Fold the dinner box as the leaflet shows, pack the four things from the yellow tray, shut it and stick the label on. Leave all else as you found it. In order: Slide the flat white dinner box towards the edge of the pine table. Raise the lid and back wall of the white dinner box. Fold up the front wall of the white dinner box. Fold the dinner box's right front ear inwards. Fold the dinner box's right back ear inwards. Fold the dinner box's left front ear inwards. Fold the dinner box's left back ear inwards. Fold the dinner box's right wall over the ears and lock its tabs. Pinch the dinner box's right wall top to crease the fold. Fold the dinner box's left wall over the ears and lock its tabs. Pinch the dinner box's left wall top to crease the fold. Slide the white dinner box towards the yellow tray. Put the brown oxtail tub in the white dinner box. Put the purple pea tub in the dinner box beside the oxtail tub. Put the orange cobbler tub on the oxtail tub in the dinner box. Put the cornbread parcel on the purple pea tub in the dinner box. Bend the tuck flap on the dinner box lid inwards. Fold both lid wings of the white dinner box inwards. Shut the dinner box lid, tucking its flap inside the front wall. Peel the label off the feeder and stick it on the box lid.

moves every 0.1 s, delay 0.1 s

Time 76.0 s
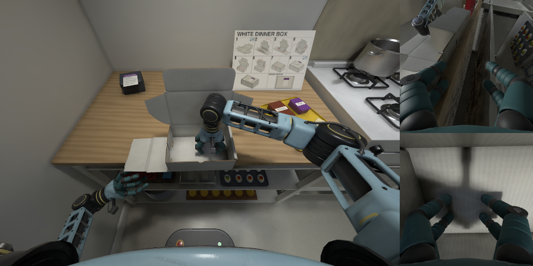C552 R510630327500600500400500498046t519469631i519531631m481531631r481469631e578575294 L438648304588486544521597491064t519540631i519460631m481460631r481539631e417615221 E500552

L502465500498500500500e495492477
Rm500502500 L505457499496502500500t500505500i500495500m500495500r500505500
L509452498493504500500t500504500i500495500m500494500r500504500
Rt500501500 L513450497492507499500t500505500i500495500m500492500r500505500
L520448497491508498500i500496500m500491499
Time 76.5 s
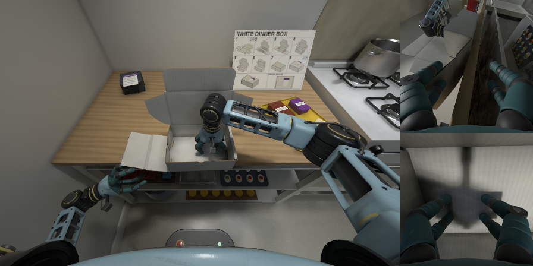C552 R510630327500600500400500498046t519469631i519531631m481531631r481469631e578575294 L439634303589489544520597485077t519547631i519453631m481456631r481546631e415613213 E500552

L526449497491509496500t500504500i500495500m500489499r500505500
Rr500499500 L533452494487509494500t500503500m500490499
L539457492484510492500m500491499e491491490
L544465493485509492500e494493493
Ri500499501 L548473496489507493500
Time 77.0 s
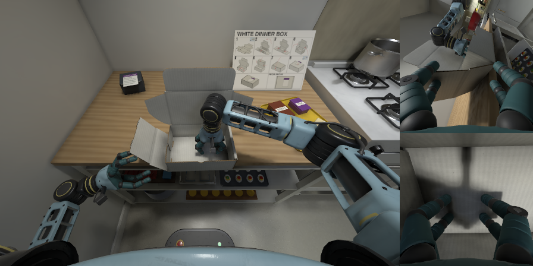C552 R510630327500600500400500498046t519469631i519531631m481531631r481469631e578575294 L450615301593490535522592467087t519552631i519448631m481445631r481551631e411609208 E500552

Rr500499501 L548481499494505495500m500499500
Rm500502501 L545486501498505496500m500501500
Rt499502501 L540492502501504498500m500502501
L534496503503504500500t500498500i500502500m500506501r500498500
L530500503503502503500t500496501i500506501m500507502r500494501
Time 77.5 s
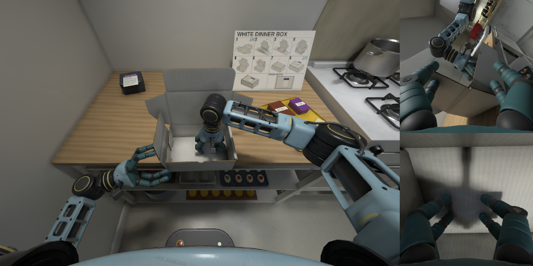C552 R510630327500600500400500498046t519469631i519531631m481531631r481469631e578575294 L468609300595486529525588459087t519552631i519448631m481443630r481552631e413610208 E500552

L528502503501501506500t500491501i500514501m500515502r500486501
Rt500502500 L528506502498501509500t500481500i500528499m500530501r500472499
L527510502495501511500t500479498i500531496m500534498r500469496
L524513502493500513500i500523496r500477496
Rm500502500 L520516503492500514500t500505500i500489500m500500498r500510500
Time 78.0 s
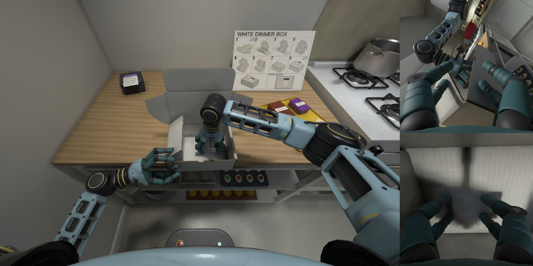C552 R510630328500600500400500498046t519469631i519531631m481531631r481469631e578575294 L478611301596495527517589458038t519531631i519476630m481465632r481526630e413611211 E500552

L515516503492500514500r500520501
L509515502492500517500t500504501i500487502m500495499r500519502
L502511501494501529500t500507500i500489500m500492499r500513500
L496506499496504544500i500493500m500494500r500505500
L491499498497508555500t500511500i500489500m500489500r500507500
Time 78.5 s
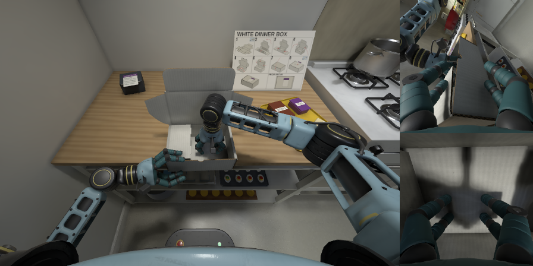C552 R509630327500600500400500498046t519469631i519531631m481532631r481469631e578575294 L483616301594522525493586450060t519538631i519462631m481458630r481542631e407609214 E500552

L486494498497511561500t500506500i500493500m500493500r500503500e458475588
Rt500503500i500499500 L483490502500517563500e483480608
L482487506502524563500i500500499m500501501e508483619
Rm500501500 L487482511503530560500t500494500i500510500m500514502r500490500e526474625
Rm500499500 L493480514503534555500e535458620
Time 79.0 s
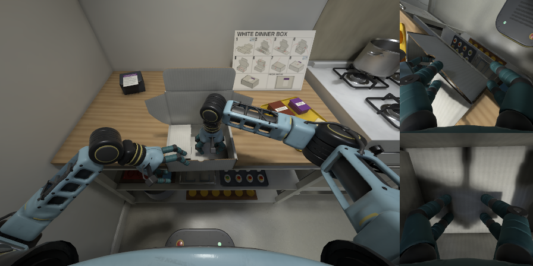C552 R510630327500600500400500498046t519469631i519531631m481532631r481469631e578575294 L478615300554584509425553460074t519546631i519455631m481447630r481545631e393601246 E500552

Rr500498500 L499481514501533548500t500493500i500510500m500515501r500490500e537449603
Ri500499500 L502485512500528539500t500492499i500511499m500515499r500490499e534449578
L502496509500519526500t500491499i500512499m500515499r500488499e523462548
L502506506t500501500i500496500m500502500r500502500e511476524
L501514504t500503500r500506500e501488508
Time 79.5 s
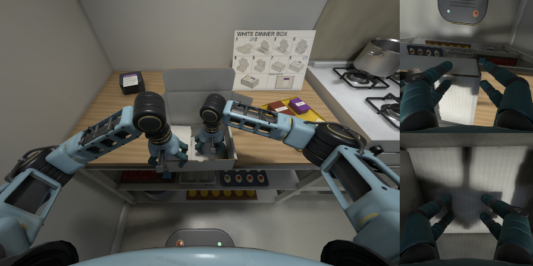C552 R509630327500600500400500498046t519469631i519531631m481532631r481469631e578575294 L476611303503600500400503495046t519533630i519471630m481466631r481532631e406585283 E500552

Rm500498500 L501518502t500501500i500494500m500499500r500505500e496494501
L499519502m500499500r500501500e493496498
Ri500499501 L497519501t500495500i500504500m500503500r500496500e491496496
Rm500498501 L496519501t500494500i500510499m500510499r500490499e490493497
Rm500497501 L496521501t500487498i500521496m500521496r500478496e490492497
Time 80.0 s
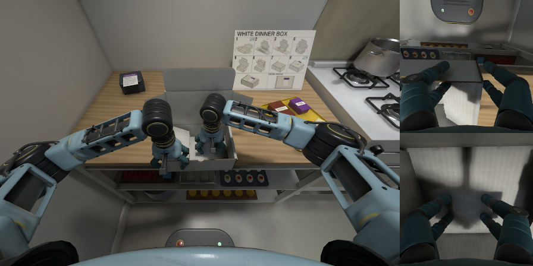C552 R509630327500600500400500498046t519469631i519531631m481532631r481469631e578575294 L475617304501600500400501497051t519534631i519466631m481466631r481535631e405581284 E500552

L495521501t500487497i500522495m500523495r500478495e491494496
Rm500497500 L495521500t500493498i500511497m500514497r500487497
L494519500t500498500m500510498r500488498
Rm500497500 L493517500t500497500i500504499m500511497r500486497
L492513500t500490498i500510497m500514496r500481495
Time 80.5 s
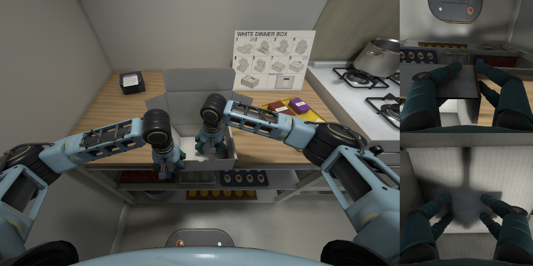C552 R509630327500600500400500498046t519469631i519531631m481532631r481468631e578575294 L473624304501600500400501497020t519522629i519485627m481482628r481522629e401580283 E500552

L492509500i500510497m500513496
L495508500t500497500i500502501m500509499r500490498
Rm500496500r500499501 L499509500t500509503i500488505m500499502r500502501
Rt499502500 L502510500t500514504i500479506m500492503r500510502
L503508500t500501503i500496504m500496502r500505502
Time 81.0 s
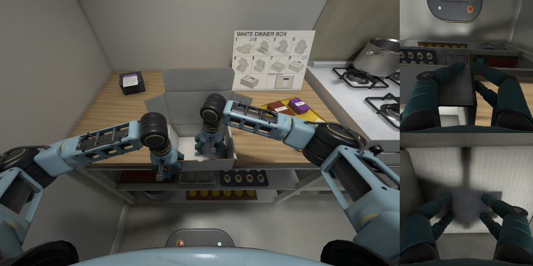C552 R509630327500600500400500498046t519469631i519532631m481532631r481469631e578575294 L472627305501600501400501497015t519518629i519487628m481478630r481519629e399580281 E500552

Lt500492501i500501502r500503502
Ri500499500 L501500500i500503501m500500501r500502501
Rr500501500 L498499500i500504500m500501500
L496498500t500499499i500505498m500507498r500494498
Rt500502500 L495497500t500491495i500518492m500521493r500480493
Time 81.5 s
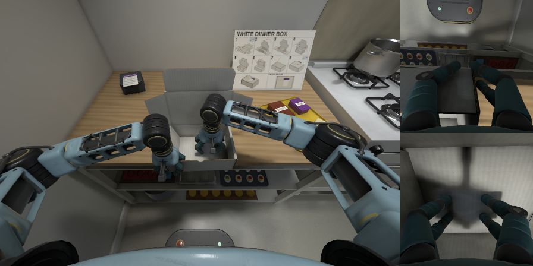C552 R509630327500600501400500498045t518469631i519531631m481531631r481468631e578575294 L472628304501600500400501497013t519514631i519484631m481473632r481525631e400581281 E500552

Rm500497499 L495496500t500482490i500529483m500535485r500467485
L495495500t500479488i500532478m500541478r500465480
Rt500501501 L495494500t500486492i500522485m500536481r500471483
Rm500498500r500501501 L496493500t500493496i500512492m500526488r500481490
Rt501501501 L498491500t500499499i500503498m500509496r500492496
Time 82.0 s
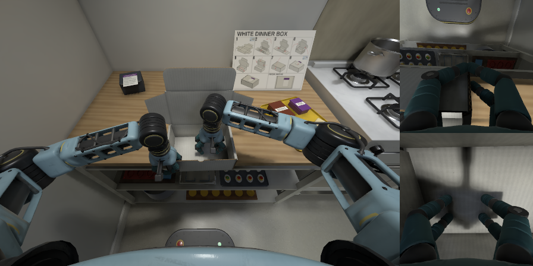C552 R509630327500600500400500498045t518469631i519531631m481529630r481468631e578575294 L470627304501600500400501497000t519507627i519497625m481490627r481510627e399580280 E500552

Ri500499501 Lt500505502i500494502m500495502r500503501
Rm500500501r500502500 L500493500t500509503i500488504m500490503r500509503
Rm500502501 L501497500i500490504
Lt500494498i500507497m500509497r500492497
Rt501500500m500503500 Lt500481492i500525487m500526488r500475488
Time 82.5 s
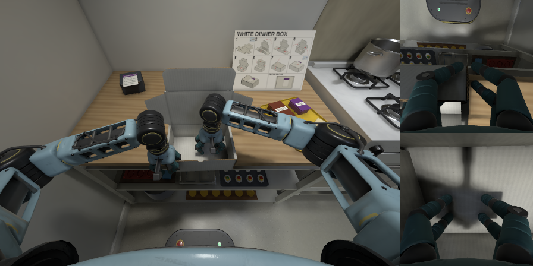C552 R509630327500600500400500498045t519470631i519531631m481529631r481469631e578575294 L470624304501600500400501497012t519515630i519487629m481481630r481516630e398579280 E500552

Rm500504500 Lt500501502i500497503m500501502r500500502
Rt500499500 Lt500505502i500495503m500500501r500500501
Lt500507502i500492503m500497501r500503501
Rm500503501 Lt500496498i500507496m500510496r500490496
Rt500499501i500499501 Lt500487494i500519489m500520490r500480490
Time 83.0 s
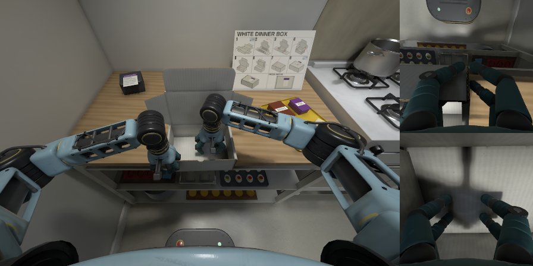C552 R509630327500600500400500498045t519470631i519531631m481531631r481468631e578575294 L470625304501600500400501497007t519513630i519490629m481487629r481512629e398579280 E500552

Rr500503501 Lt500485493i500521488m500523488r500478488
Li500515492m500521489r500479489
Rt500498501m500502500r500503500 Lt500496498i500506497m500513494r500487494
Lt500502502i500497502m500503499r500497499
Rm500501500 Lt500506503i500492504m500498501r500502501
Li500492503
Lt500501500i500498500m500503499r500497499
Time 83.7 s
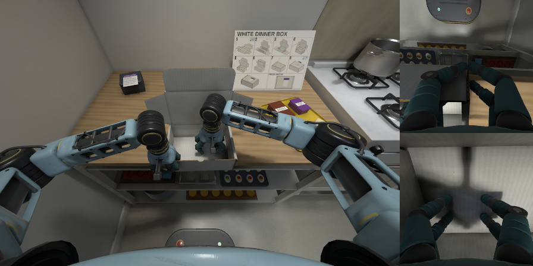C552 R509630327500600500400500498045t519470631i519531631m481532631r481468631e578575294 L470625304501600500400501497003t519512630i519493628m481488629r481511629e398579280 E500552

Lt500494497i500508496m500510496r500490496
Rt500497500 Lt500491496i500513494m500513494r500487494
Rm500499500 Lt500497499i500505498m500508497r500492497
Lt500507502i500491503m500498500r500502500
Rr500504500 Lt500512503i500484504m500492502r500509502
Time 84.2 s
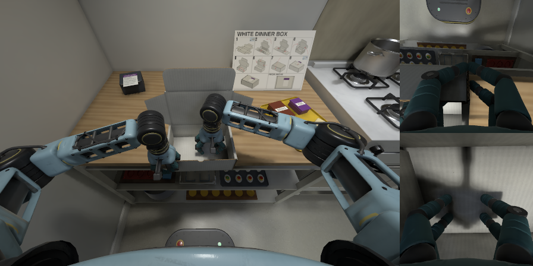C552 R509630327500600500400500498045t519469631i519531631m481532631r481468631e578575294 L470625304501600500400501497000t519509628i519496627m481489629r481510629e398579280 E500552

Li500484504m500491502r500510502
Ri500500501 Lm500492502r500509502
L500499500t500504500i500493501m500494501r500506501
Rm500499500r500505500 L501489500t500502500i500497500m500497500
Rt500497501 L501476501
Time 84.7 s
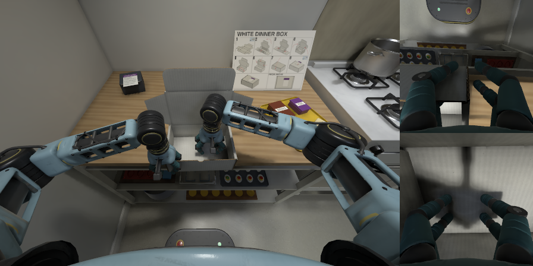C552 R509630327500600500400500498045t519469631i519531631m481532631r481468631e578575294 L470624304501600500400501497026t519521631i519479631m481479631r481521631e398579280 E500552

L502457502e502479513
L499446504e500462516
L492450518e496458513
Rt499497501i500501501m500498500 L484464532e495466507
Rr500506500 L482483540e497480503
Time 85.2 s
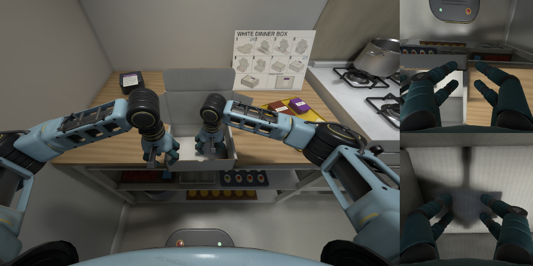C552 R509630327500600500400500498045t519469631i519531631m481532631r481468631e578575294 L469608307501600500400501497027t519522631i519478631m481478631r481522631e398570284 E500552

L485496539
Rt500496501 L491506528
L497511515
L500514506
L501515502
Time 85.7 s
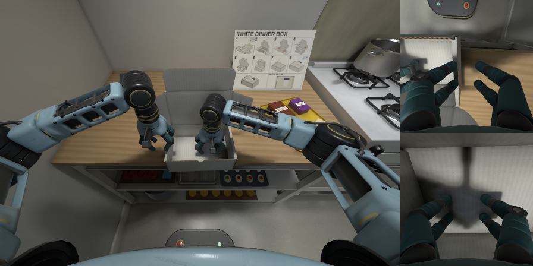C552 R509630327500600500400500498045t518469631i519530631m481531631r481469631e578575294 L465608318501600500400501497027t519522631i519478631m481478631r481522631e397566285 E500552

L501514501
L500514500
Ri500501501r500504500 L499514501m500498502
Ri500501501m500501500 Li500499501
R501510499t500495501r500503500
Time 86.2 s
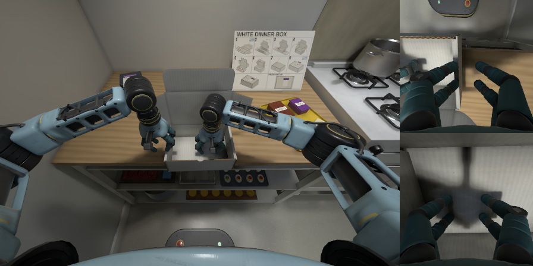C552 R509630328500600500400500498045t518470631i519531631m481530631r481470631e578575295 L465610319502600501400502497027t519522631i519479629m481480630r481522631e397567285 E500552

Lm500497503
Li500498503
Rr500502500 Lm500496503
R501506499 L499509501
R501487499t500494501i500501500 L500502503499500503500m500495503
R501464499 L502493506
R502442500t500497500r500499500 L509491506i500497502
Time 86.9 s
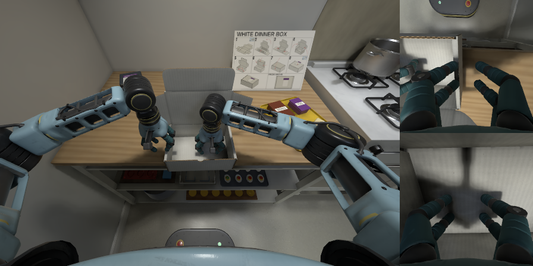C552 R509629327500600500400500498047t518468632i519531631m481531631r481471631e578575294 L465610319503600500400503498027t519522631i519479631m481480630r481522631e397567285 E500552

R506429497t500503499r500498500 L515492504m500495502
R517431490t500504499i500499500e516470502 L516501500i500499500m500499500
R530437482r500498500e530464496 L512513498i500501499m500502499
R545450476t500502500e543468487 L507525498m500503498
R552463473e551468479 L503530499t500495500i500508499m500509498r500494500
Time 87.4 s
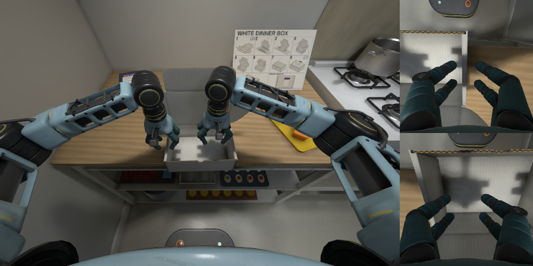C552 R513606324499600501400499498047t518468631i519531631m481531631r481470631e583565294 L469609320500600500400500498029t519522631i519477632m481476633r481522631e401567287 E500552

R542477478e540477481 L501524499t500489500r500489500
R526488486e525484487 Lm500506500r500494500
Re509492495 Lt500495500i500506500m500505500r500494500
Lt500501500i500505500m500505500
Lt500499499i500502499m500502499r500497499
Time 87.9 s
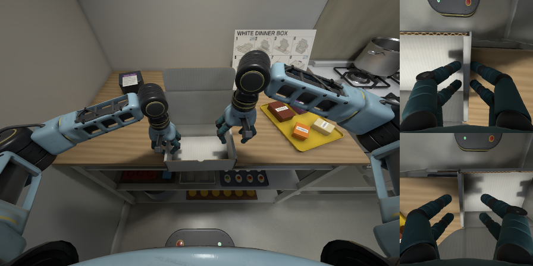C552 R527596318499600501400499498046t518469631i519531631m481531631r481469631e596556288 L470617320500600500400500497011t519512631i519485631m481485631r481514631e401570286 E500552

Lt500493497i500508496m500508496r500491496
Lt500489496i500514494m500514494r500485493
Lt500487495i500519491m500519491r500480490
Lt500488495i500519491
Li500518491r500483491
Lt500490495i500516492m500516492r500484492
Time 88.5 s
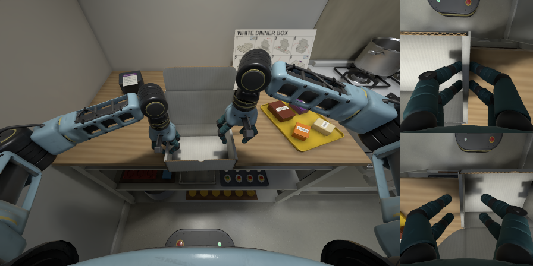C552 R527596317500600500400500498046t518469631i519531631m481531631r481469631e596555288 L470617320500600500400500498004t519509630i519489630m481489630r481509630e401570286 E500552

Lt500490496i500515493m500515493r500485493
Lr500486493
Lt500491496
R501500498
R502499497 L500499498i500514494m500514494r500487494
Lm500513494
hold
Lt500492497
R500500499 L500499499
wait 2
R522503488t500494500i500506500m500506500r500494500 L508499506
R545506478500501500500 L516499515500501500500i500513495m500512495r500488495
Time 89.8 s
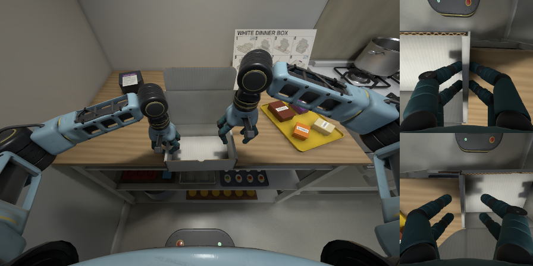C552 R527596317500600500400500498046t518469631i519531631m481531631r481469631e597555288 L470616319500600500400500497004t519509630i519489630m481489630r481509630e401570286 E500552

R564509469t500490500i500511500m500511500r500489500 L531499528
R571509466t500496500i500505500m500505500r500495500 L544499539
R564509468t500492500i500509500m500509500r500491500 L552499547501501500500i500512494r500489495
R554507473499501499500m500506500 L555499551501502500500t500492497i500512495m500511495
R545506476t500492500i500508500m500508500r500492500 L555499553t500493497i500511495
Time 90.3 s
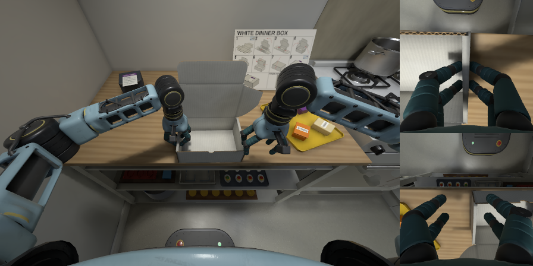C552 R548599307499600501400499499065t518459631i519541632m481541631r481460631e614556270 L481616330500600499400500498005t519510630i519489630m481489630r481509630e414570294 E500552

R539505479499501499500 L554499553m500511496r500490496
R527504485 L549499547502501499500m500510496
R516502491 L543499540502501499500
L533499531
L524500523502501500500i500510495
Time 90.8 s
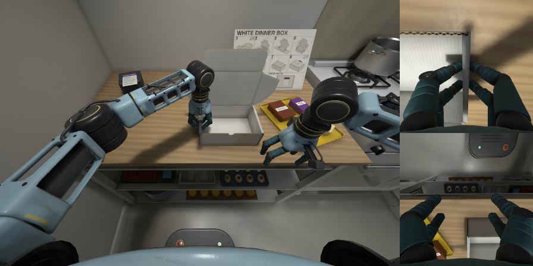C552 R562601300499600500400499500080t518452631i519548632m481548631r481452631e622555254 L501616350500600498400500500005t519510630i519489630m481488630r481510630e444565300 E500552

L514499514
hold
L502499502
Li500512495m500511495r500489495
hold
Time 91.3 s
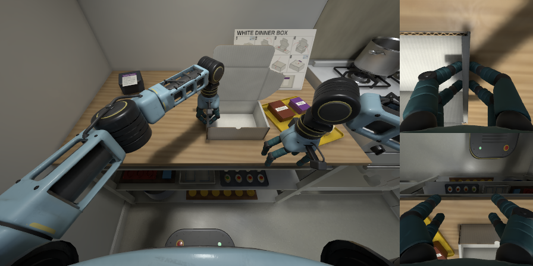C552 R562601300500600500400500500080t518451631i519548632m481548631r481452631e622555253 L508616356500600500400500501005t519509630i519488630m481488630r481510630e458561298 E500552

R499499499
hold
hold
R498499499 L498499498
hold
R498499499 L497499498
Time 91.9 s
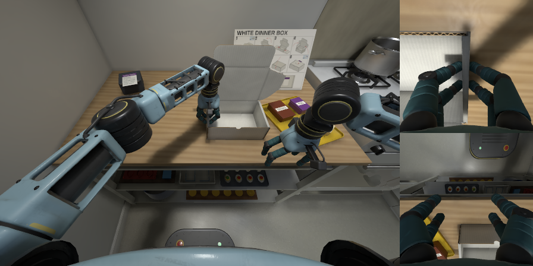C552 R562601300500600500400500500080t518451631i519548632m481548631r481452631e622554253 L508616356500600500400500501005t519509630i519489630m481488630r481510630e458561298 E500552

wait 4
L499499498t500496499i500506498m500506498r500494498
Lt500501500i500501500m500499500r500499500
Lt500502500i500498500m500498500r500502500
Lt500504500i500496500m500496500r500504500
Lt500510500i500491500m500491500r500511500
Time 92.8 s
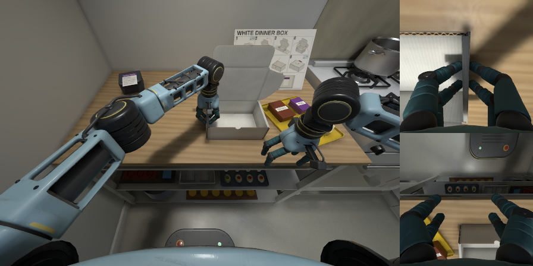C552 R562601300500600500400500500080t518451631i519548632m481548631r481452631e622555254 L508616356500600500400500501008t519511630i519487631m481487630r481511631e457561298 E500552

Lt500510500i500491500
Li500494500
hold
hold
L499499498
